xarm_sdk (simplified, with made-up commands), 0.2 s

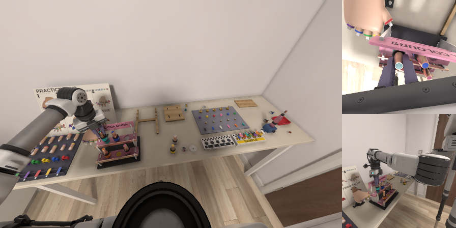R 642 273 159, 1 -1 -100, 47 -88 1, 17. Base. Head -10 45. Camera 250 -14 628, 70 -12 -71, -17 -98 0
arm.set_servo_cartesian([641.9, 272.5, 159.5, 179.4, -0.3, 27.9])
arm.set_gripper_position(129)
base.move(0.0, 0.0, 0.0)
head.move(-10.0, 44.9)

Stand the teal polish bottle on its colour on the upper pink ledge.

arm.set_servo_cartesian([641.7, 271.1, 151.5, 179.7, 0.1, 27.9])
arm.set_gripper_position(83)
base.move(0.1, -0.2, 0.0)
